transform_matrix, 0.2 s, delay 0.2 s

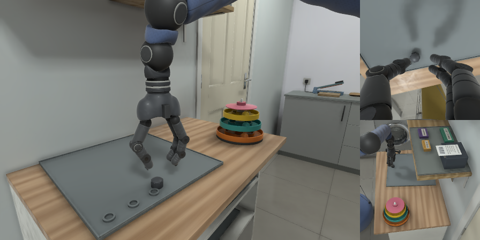R 580 138 923, -1 0 -100, -12 -99 1, 46, tips 0 -35 177, 15 33 178, -15 34 179. Base. Camera 149 389 1167, 78 -57 -27, -59 -81 0
matrix: 0.992 -0.122 -0.005 0.580 -0.122 -0.992 -0.005 0.138 -0.005 0.005 -1.000 0.923; gripper: 0.046; thumb: 0.000 -0.035 0.177; index: 0.015 0.033 0.178; middle: -0.015 0.034 0.179
base: 0.000 0.000 0.000

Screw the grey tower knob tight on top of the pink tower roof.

matrix: 0.993 -0.121 -0.008 0.575 -0.121 -0.993 0.003 0.160 -0.008 -0.002 -1.000 0.910; thumb: 0.000 -0.035 0.176; middle: -0.015 0.033 0.179
